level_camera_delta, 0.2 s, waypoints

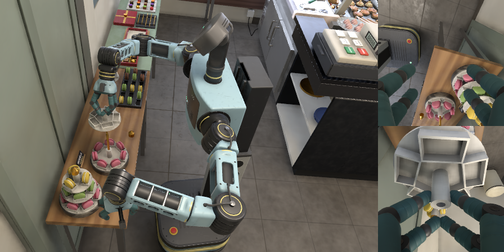R -240 927 908, -8 85 -52, 99 0 -15, 17, tips 19 -17 131, 19 16 131, -19 5 128, -19 -7 128. L -120 962 509, -6 98 20, -96 0 -28, 63, tips 19 40 131, 19 -40 131, -19 -40 131, -19 40 131. Base. Camera 1203, 8 73 68, 99 -11 0

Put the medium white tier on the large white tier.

R514509455499501500486t500512496i500481492m500493497r500506497 L500500500500501500500t500500500i500500500m500500500r500500500 B500500500
